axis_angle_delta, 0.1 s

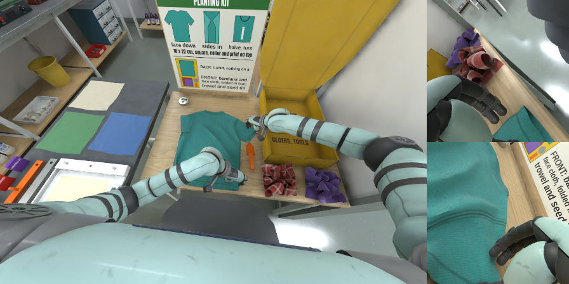R 548 -130 811, 9 -8 -99, 74 68 2, 32, tips 13 17 105, 18 62 105, 4 62 105. L 270 -55 812, 0 -3 -100, -4 100 -3, 31, tips 13 -18 104, 18 -61 105, 4 -61 105. Base. Head 7 55. Camera 98 8 1415, 50 7 -86, 12 -99 -1

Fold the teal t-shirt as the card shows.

right position: 0.0 0.0 -0.3; gripper: 3.1; thumb: 0.0 0.0 0.0; index: 0.0 0.0 0.0; middle: 0.0 0.0 0.0
left position: -0.1 0.0 -0.3; gripper: 3.1; thumb: 0.0 0.0 0.0; index: 0.0 0.0 0.0; middle: 0.0 0.0 0.0
